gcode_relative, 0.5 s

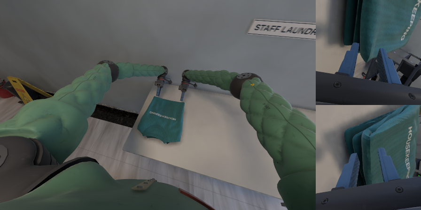R 826 17 884, -74 1 -67, -67 -2 74, 33. L 825 224 885, -74 0 -67, -67 -1 74, 33. Base. Head 16 49. Camera 145 24 1587, 62 18 -76, 28 -96 0

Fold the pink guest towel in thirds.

T1 G91 G1 X19.4 Y-2.5 Z30.5 A0.4 B-14.2 C0.1 S36.2
T2 G91 G1 X19.2 Y1.2 Z30.8 A0.0 B-14.3 C-0.1 S39.2
